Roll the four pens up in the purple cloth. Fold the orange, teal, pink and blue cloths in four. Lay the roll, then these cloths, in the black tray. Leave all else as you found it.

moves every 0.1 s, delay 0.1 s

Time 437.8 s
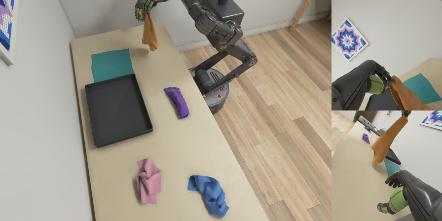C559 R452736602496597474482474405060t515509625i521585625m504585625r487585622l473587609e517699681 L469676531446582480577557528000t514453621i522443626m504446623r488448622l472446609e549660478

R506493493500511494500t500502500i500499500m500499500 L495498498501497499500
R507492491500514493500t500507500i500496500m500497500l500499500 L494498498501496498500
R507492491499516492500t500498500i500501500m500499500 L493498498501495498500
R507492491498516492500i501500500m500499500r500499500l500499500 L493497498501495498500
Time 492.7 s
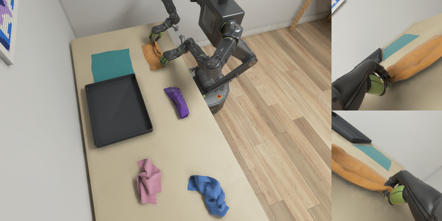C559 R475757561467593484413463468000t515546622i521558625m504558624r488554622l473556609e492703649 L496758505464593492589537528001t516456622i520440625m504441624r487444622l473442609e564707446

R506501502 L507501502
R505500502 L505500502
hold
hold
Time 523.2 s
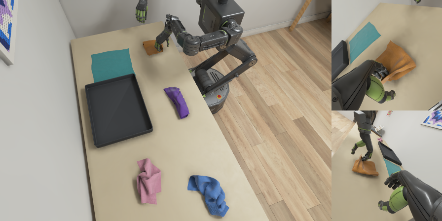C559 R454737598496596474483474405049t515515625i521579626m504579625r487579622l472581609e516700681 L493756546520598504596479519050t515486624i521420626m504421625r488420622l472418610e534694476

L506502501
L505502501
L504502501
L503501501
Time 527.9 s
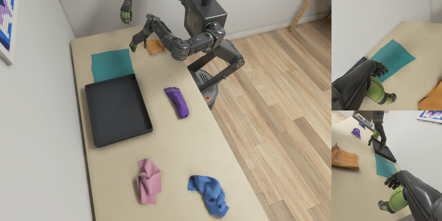C559 R426736592495596474483473405049t515515625i521579626m504579625r487579622l472581609e488700675 L453737519500600500598500520066t515493624i521413626m504413625r488412622l473412610e517686457

hold
hold
hold
hold
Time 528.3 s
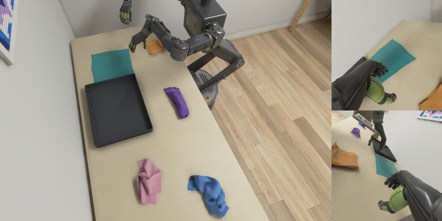C559 R425737592496596474483474405049t515515625i521579626m504579625r487579622l472581609e487700675 L452737519500600500598500520066t515493624i521413626m504413625r488412622l473412610e517686457

R498499494501504500500t500499500i500501500m500501500r500501500l500501500 L496500495
R494500487502508499500t500498500i500502500m500502500r500502500l500503500 L491500490t500499500
R491500480502511498500l500502500 L486501484500499500500
R488500476503515498500t500497500i500502500m501503500r500503500l500502500 L482502481500498501500r500501500l499499500
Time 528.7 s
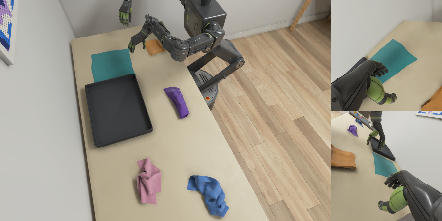C559 R423737589495597476475476406051t515514625i521580626m503580625r487581622l472583609e485700673 L449737516500600500598500520065t515493624i521413626m504413625r488412622l473412610e517687457

R487501474504517498500r500502500 L480502479i500501500m500501500l499498499
R486501473504517498500t500497500i500502500m500503500r500502500l500502500 L480502479500499501500t500499500i500499500m500501500l499500500
R486501473503517498500 L480502479t500495500i500502500
R486501473503517498500t500498500i500503500m500502500r500502500l500502500e482485476 L480502480500499501500t500499500i500500499r500501500e498501502
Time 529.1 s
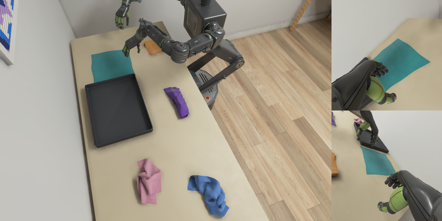C559 R417738579494598482455481413056t515511625i521582626m504583625r487583622l472585609e479697667 L441738509500600500598500522064t515493624i521413626m504413625r488413622l473413610e517690456

R486502473503517497500e482483473 L480502480500498501500i500501500m500501500l500499500
R485502473503517497500t500498500m500501500r500502500l500502500 L480502480i500501500
R485503471503517498500m500501500 L480504479499499500500
R485503471503517498500 L480504480499498501500l500498499
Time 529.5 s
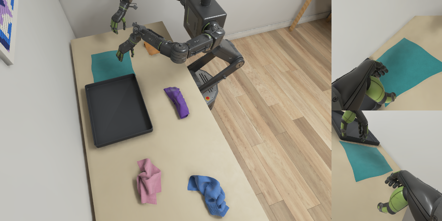C559 R410740568494599488434487426060t515509625i521585626m504584625r487585622l472587609e471690656 L431740500499600500597501524062t515491624i521414625m504414625r488414622l473413610e516691457

R486504473502516498500 L481504482l500499499
R487503474501514498500 L484504484
R489503478501511498500 L487503488
R491503482500510499500 L489503490500499501500
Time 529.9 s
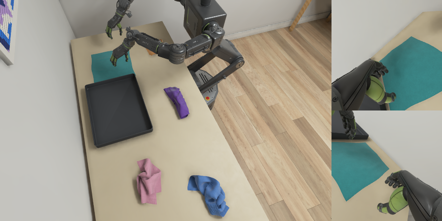C559 R404741556495600492418492443061t515508625i521585626m504585625r487585622l472588609e464687641 L422742492499600499597501525062t515491624i521415625m504414625r488414622l473412609e513694459

R492503484500509499500 L490503491
R492504484501508499500e494498474 L490503491
R491504484501508499500e495498473 L490503491
R491504484500508499500 L490504491
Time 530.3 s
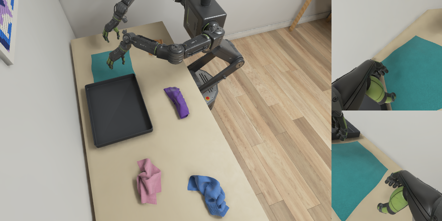C559 R399744548497600494410494456061t515508625i521585626m504585625r487585622l472588609e460686627 L416744488498600499597502526062t515491624i521415625m504414625r488414622l473412609e511696462

R492504484500508499500 L491505491500499500500
R492504484500507499500 L491504492
R493505484500507499500 L492505493
R493506485500506499500 L493505494
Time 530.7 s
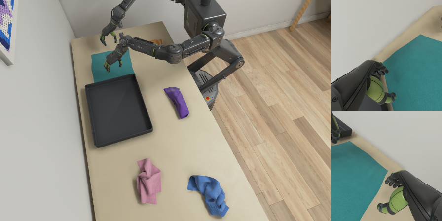C559 R395745541498600494406496466061t515508625i521585626m504585625r487585622l472588609e459688619 L412746485498600500596502527062t515491624i521415625m504414625r488414622l473412609e509698464

R494505488500504499500 L495505496
R496504492500503500500 L497503498
L499501499
R501499499
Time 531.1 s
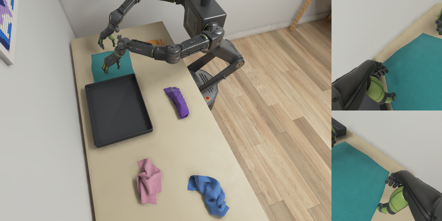C559 R392748536499600494404497473061t515508625i521585626m504585625r487585622l472588609e458690610 L409749483498600500596502527062t515491624i521415625m504414625r488414622l473412609e508700466

R501499500500500500500
hold
hold
R501501501 L500501500
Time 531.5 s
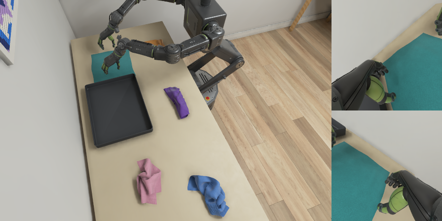C559 R392748536499600494404497473061t515508625i521585626m504585625r487585622l472588609e458690610 L409749483498600500596502527062t515491624i521415625m504414625r488414622l473412609e508700466

R501504501 L500504500
R501508501 L500508500
R501510500 L500510499
R501510500 L500511499
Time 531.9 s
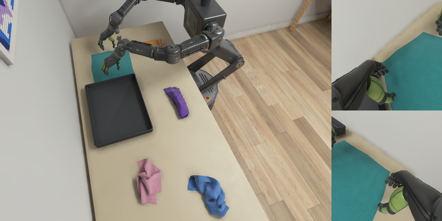C559 R392751536499600494404497473061t515508625i521585626m504585625r487585622l472588609e458692610 L409752482498600499596502527062t515491624i521415625m504414625r488414622l473412609e507702467

R501510500 L500511499e498505503
R501511500 L500511500e498504503
R501511500 L500511500e499506503
R501509501 L501509500e497507503
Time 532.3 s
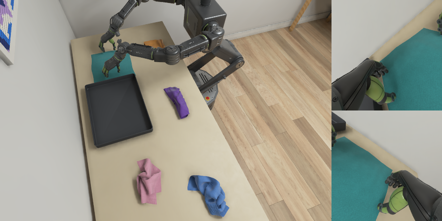C559 R392756536499600494404497473061t515508625i521585626m504585625r487585622l472588609e458694610 L408756482498600500596502527062t515491624i521415625m504414625r488414622l473412609e507703467

R501506501 L501507500e497504503
R501505501 L501504501
R501505500 L501503501
R501506500 L501503500
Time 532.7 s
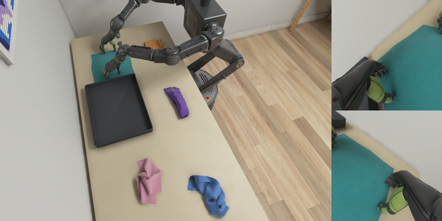C559 R392759536499600494404497473062t515508625i521585626m504585625r487585622l472588609e458696610 L408760482498600500596502527062t515491624i521415625m504414625r488414622l473412609e507705468

Rt500501500 L501504500
R501507501m500501500
hold
Lt501501500
